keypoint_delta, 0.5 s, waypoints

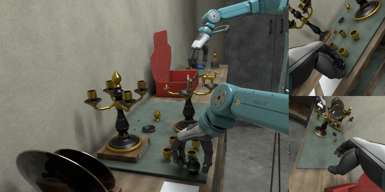R 235 214 1097, 0 100 0, -77 0 -64, 44, tips 15 18 124, 21 76 125, 4 77 125. L 98 370 554, 0 100 0, 77 0 -64, 48, tips 15 -15 124, 21 -78 126, 4 -79 125. Camera 408, -2 30 95, 100 8 0

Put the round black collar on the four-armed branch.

R500500500503500503496500497t500500500i500500500m500500500 L500500500487500511513500489t500492500i500511500m500509500
